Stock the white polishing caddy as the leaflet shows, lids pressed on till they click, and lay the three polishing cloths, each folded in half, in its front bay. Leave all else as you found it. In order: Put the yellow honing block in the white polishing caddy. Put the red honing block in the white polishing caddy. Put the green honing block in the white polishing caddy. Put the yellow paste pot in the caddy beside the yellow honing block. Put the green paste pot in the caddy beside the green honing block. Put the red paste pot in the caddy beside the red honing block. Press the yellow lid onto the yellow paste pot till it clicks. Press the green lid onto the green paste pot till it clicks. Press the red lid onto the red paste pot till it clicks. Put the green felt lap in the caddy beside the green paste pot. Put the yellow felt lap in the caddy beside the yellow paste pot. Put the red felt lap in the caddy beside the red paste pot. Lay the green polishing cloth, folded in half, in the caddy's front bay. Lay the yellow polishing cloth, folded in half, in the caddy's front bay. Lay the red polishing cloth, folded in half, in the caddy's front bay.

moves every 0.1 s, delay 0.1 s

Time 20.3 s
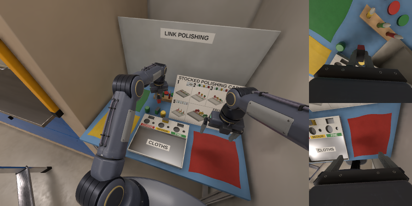C547 R567627318500600500594500467110e573534247 L507655404500600500597500525021e476572336

L492499482500483500500
L493499483500483500500
L493499483500484500500
L492499483500483500500
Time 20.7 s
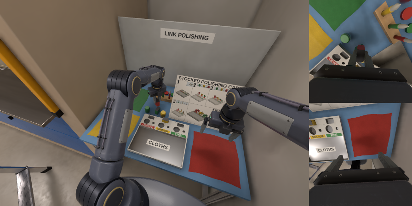C547 R567627318500600500594500467110e573534247 L504655398500600500588500548021e475565332

L492500483500483500500
L493499483500483500500
L493499483500483500500
L493499483500483500500
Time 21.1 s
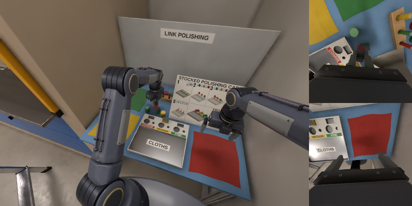C547 R567627318500600500594500467110e573534247 L501655391500600500573500568021e474559327

L492500484500484500500
L493500484499484500500
L494500485500483500500
L494500487500483500500
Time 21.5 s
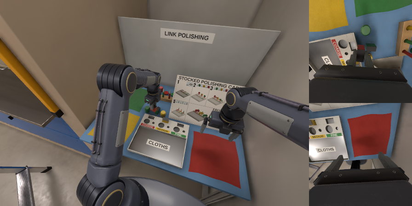C547 R567627318500600500594500467110e573534247 L498655386500600500558500582021e473554323

L495501488500485500500
L494505488500486500500
L496512489500492500500
L496518492500497500500
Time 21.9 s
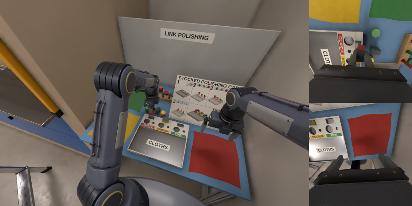C547 R567627318500600500594500467110e573534247 L496656380500600500537500593021e473552320

L498517495
L499511498
L500505499
hold
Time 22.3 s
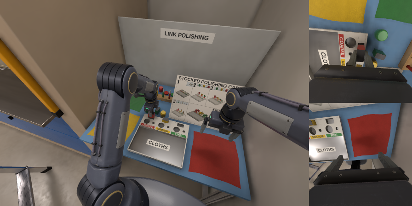C547 R567627318500600500594500467110e573534247 L495663378500600500532500595021e474553321

hold
hold
L500500499
L499502499
L499504499
